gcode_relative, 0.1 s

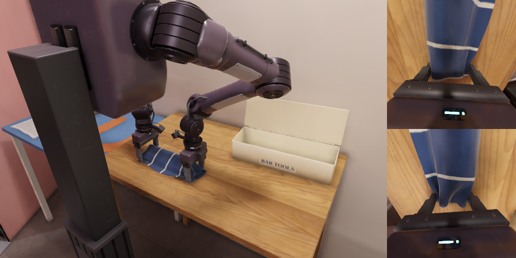R 280 -64 12, 0 0 -100, 100 4 0, 76. L 273 187 13, 0 0 -100, -100 -4 0, 87. Base. Camera -359 -604 659, 68 56 -48, 62 -78 -5

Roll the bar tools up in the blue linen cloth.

T1 G91 G1 X-0.1 Y0.0 Z0.0 A0.0 B-0.3 C0.1 S66.8
T2 G91 G1 X0.0 Y0.0 Z0.0 A-0.2 B0.0 C0.0 S76.8
